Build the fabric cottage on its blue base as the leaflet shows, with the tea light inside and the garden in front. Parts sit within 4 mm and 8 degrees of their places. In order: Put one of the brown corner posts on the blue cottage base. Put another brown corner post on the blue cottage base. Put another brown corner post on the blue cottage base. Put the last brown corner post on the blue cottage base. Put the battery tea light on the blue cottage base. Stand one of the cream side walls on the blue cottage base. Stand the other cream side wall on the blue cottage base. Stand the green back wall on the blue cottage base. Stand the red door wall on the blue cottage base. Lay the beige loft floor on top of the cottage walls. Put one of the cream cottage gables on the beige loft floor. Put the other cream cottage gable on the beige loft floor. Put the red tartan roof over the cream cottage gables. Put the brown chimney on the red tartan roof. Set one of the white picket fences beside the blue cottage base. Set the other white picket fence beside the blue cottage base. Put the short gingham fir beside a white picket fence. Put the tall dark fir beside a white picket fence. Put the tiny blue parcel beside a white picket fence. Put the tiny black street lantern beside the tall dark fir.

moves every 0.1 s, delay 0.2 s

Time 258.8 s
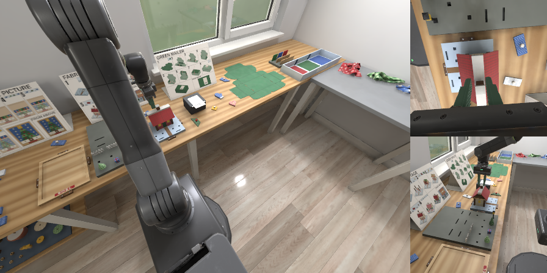C553 R424635402500600501444499583022e444521330

R462512471
R463513471499500500500
R463514472
R463515471
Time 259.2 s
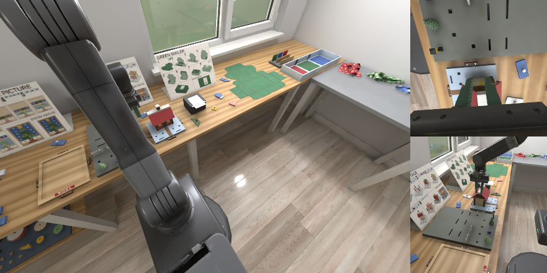C553 R409640391500600501444499583022e438521326

R463516472
R464517472
R464518473
R465519473
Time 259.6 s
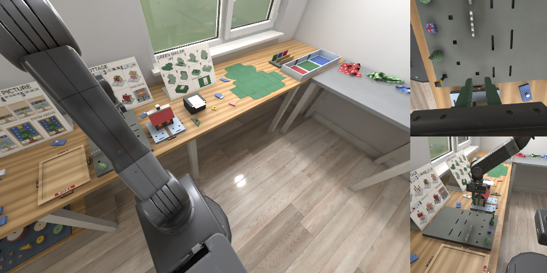C553 R392647379500600501444499583022e429523323

R466522474
R469524476
R478522483
R488518490
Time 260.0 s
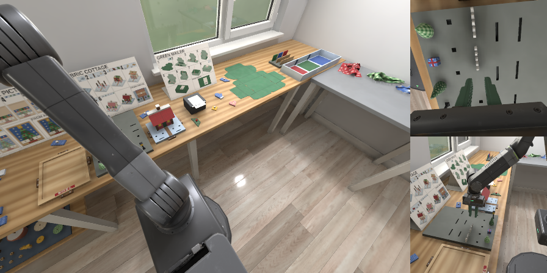C553 R377657367500600501444500583022e417528320

R495510496
R499502499
hold
hold
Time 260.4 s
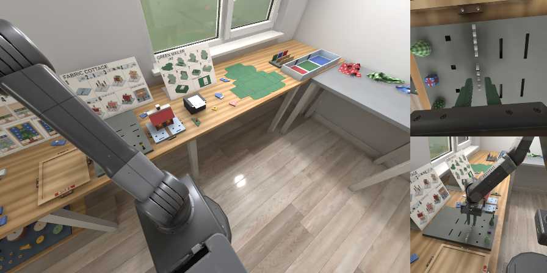C553 R372664363500600501444499583022e410533319

hold
hold
R502499500
hold
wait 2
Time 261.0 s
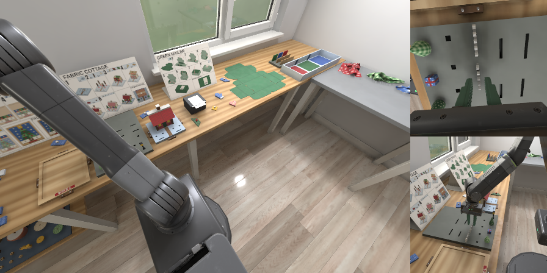C553 R372663363500600501444499583022e410532319

R501508500499501500500
R501516501
R501517501500500500500
R501512499
R501506498
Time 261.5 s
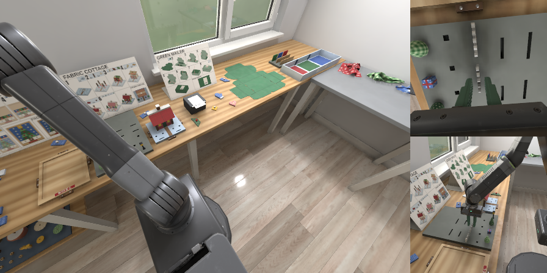C553 R372667363500600500445500583022e408535321

R501501500
hold
R501499500500500500478
hold
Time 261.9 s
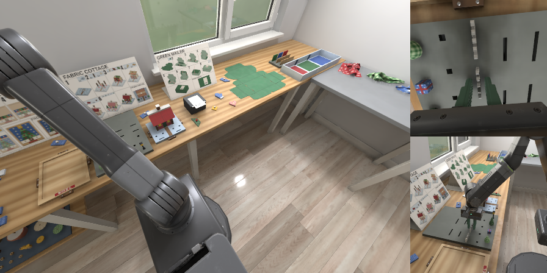C553 R372671363500600500445500583022e407537322

hold
hold
hold
hold
R501495499
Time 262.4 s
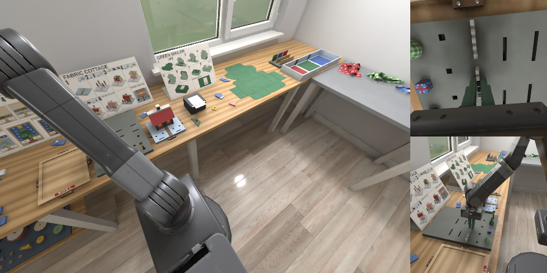C553 R372671363500600500445500583005e407537322

R501488500
R508480502
R521473506
R534473511
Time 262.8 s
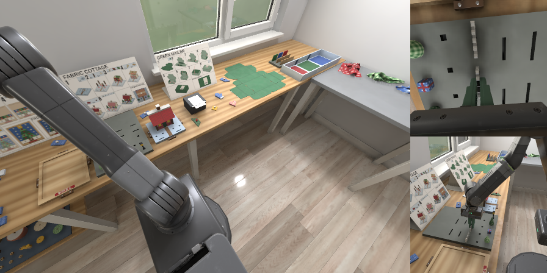C553 R372668363500600500445500583005e408535321

R545479514
R549485517
R551489517
R552492517
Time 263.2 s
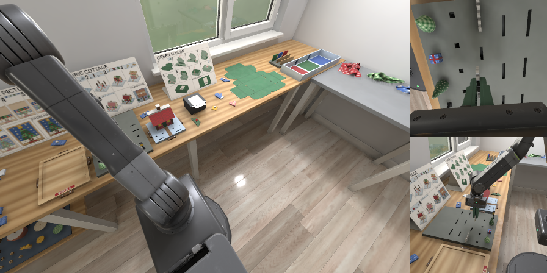C553 R388657369500600500445500583005e423526322

R552494517
R552495517
R552497517
R552500517
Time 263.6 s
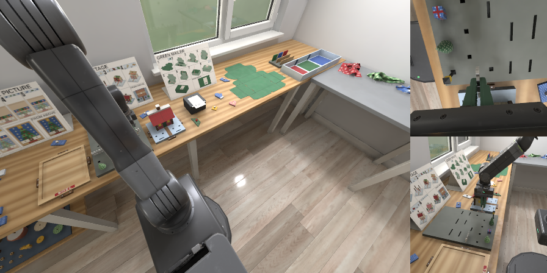C553 R408654376499600500445500583005e432522324

R552502517
R552504517
R551507517
R550512516
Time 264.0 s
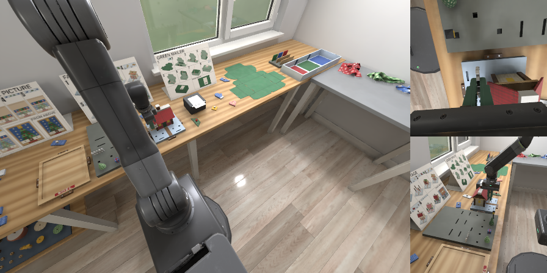C553 R431654384499600500445500583005e443521330

R548517516
R539521513
R524523508
R511518503
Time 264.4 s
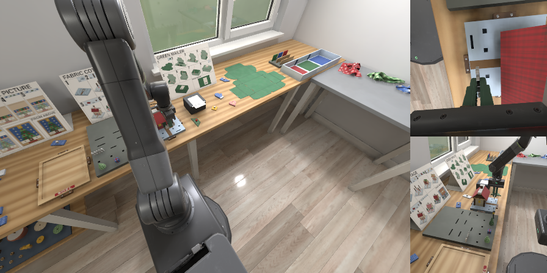C553 R453659392500600499445500583005e452524339

R503508500
R500501499
hold
hold
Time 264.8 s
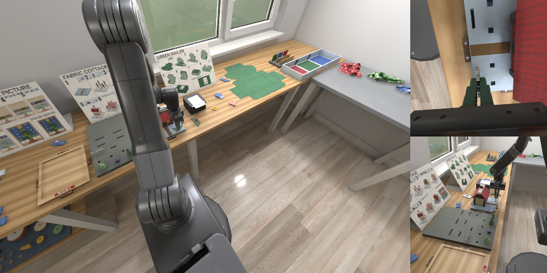C553 R459667394500600500445500583005e454529346

hold
hold
R499500498
hold
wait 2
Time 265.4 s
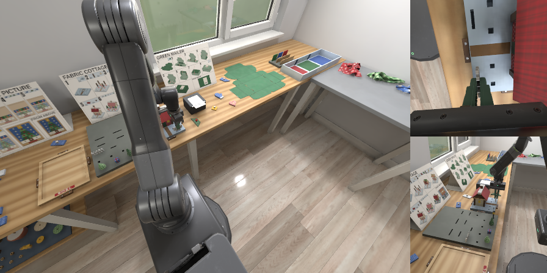C553 R459667394500600500445500583005e454529346

R500501499
R500504499
R500505499
R500505499
R500506499
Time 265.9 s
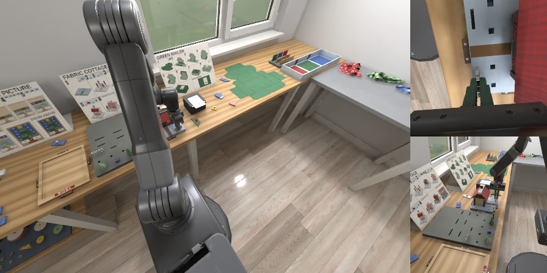C553 R459668394500600500445500583005e454530347

R500506499
R500503499
hold
hold
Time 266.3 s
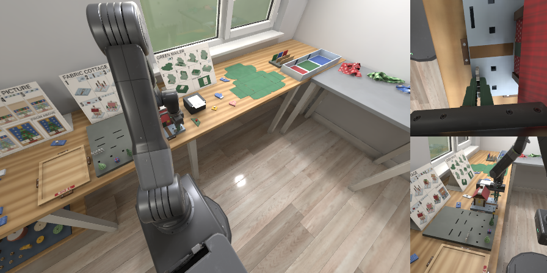C553 R459671394500600500445500583005e453531349

R500500499500500500511
hold
hold
hold
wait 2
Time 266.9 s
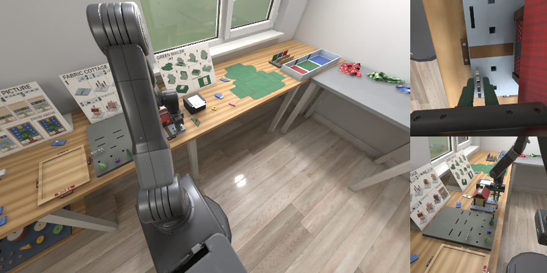C553 R459671394500600500445500583016e453531349

R499490499
R497474498
R486466493
R470469487
R458477483500500500506
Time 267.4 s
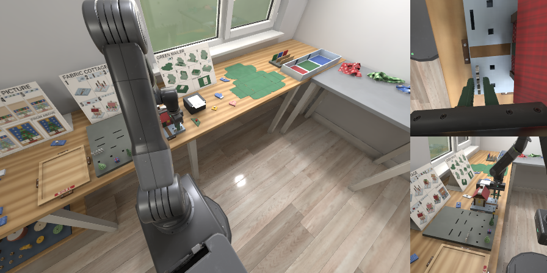C553 R459666394500600500445500583016e454528345

R452484480
R451489480
R450493480
R450496479
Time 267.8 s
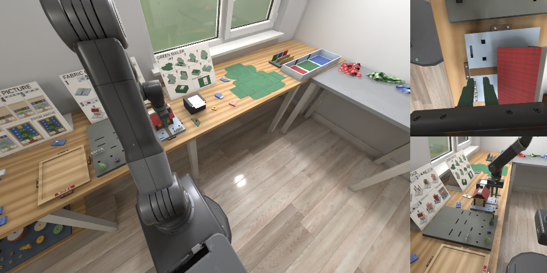C553 R442655387500600500445500583017e447522333

R450497479
R450498480
R450499481
R450501480
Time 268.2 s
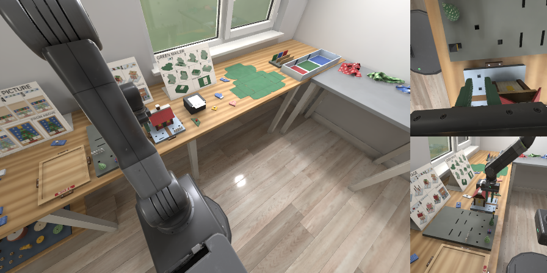C553 R417653377501600500445500583022e436521324

R450502480
R450503480
R450504480
R451505480
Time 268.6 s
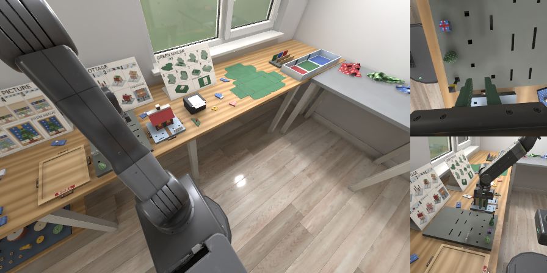C553 R397653369501600500445500583022e428522320

R451506480
R451509480
R453512481
R460514484
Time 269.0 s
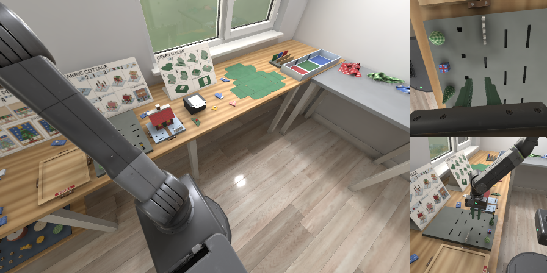C553 R372656359501600500445500583022e413529315

R472515488
R485512493
R495505498
R500500500
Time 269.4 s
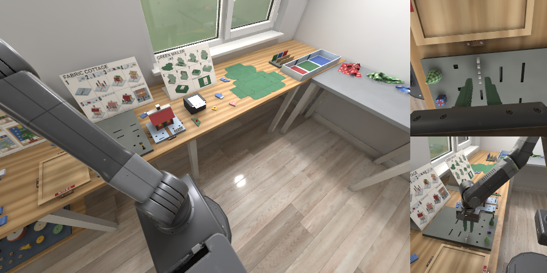C553 R357663353501600500445500583022e403535313

hold
hold
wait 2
R503499501
hold
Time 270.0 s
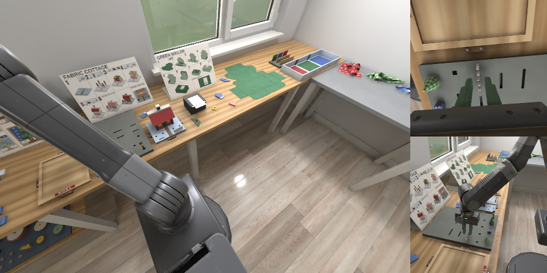C553 R356663353500600500445500583022e403535313

hold
hold
R501507500
R501515500
R501517500
